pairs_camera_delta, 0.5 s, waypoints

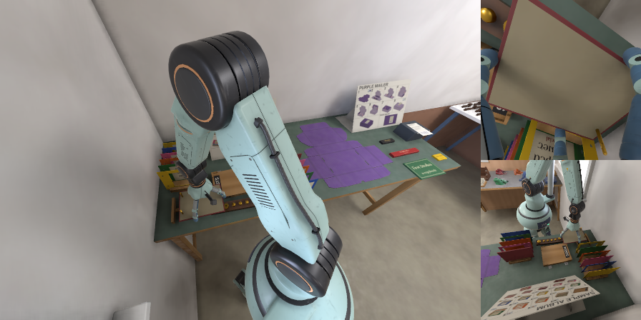R -158 178 708, 0 65 76, -97 18 -15, 142, tips 0 -86 143, 76 42 144, -76 42 144. Base. Head -43 50. Camera 731, 0 -65 -76

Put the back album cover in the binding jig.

position x=+122 y=-24 z=+21 rotation rx=+0.0 ry=+0.3 rz=-0.2 thumb thumb_x=+0 thumb_y=+6 thumb_z=+2 index index_x=-16 index_y=-6 index_z=+6 middle middle_x=+16 middle_y=-5 middle_z=+6 | head pan=+0.1 tilt=+0.0
